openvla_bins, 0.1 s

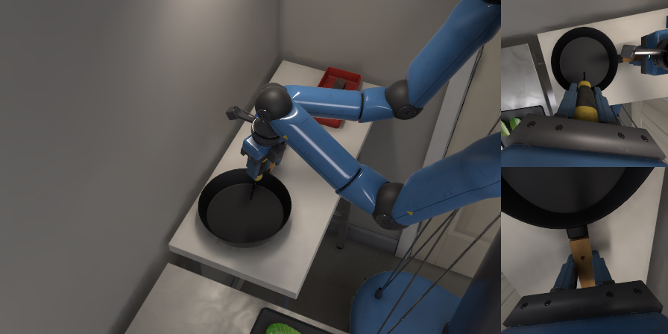R 58 -27 1637, 2 64 77, -91 -30 27, 30. L 18 1 1379, -13 56 82, 70 -54 48, 30. Camera 1279, -2 -64 -77

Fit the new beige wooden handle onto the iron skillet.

128 129 128 128 128 128 54 128 128 128 128 128 128 54
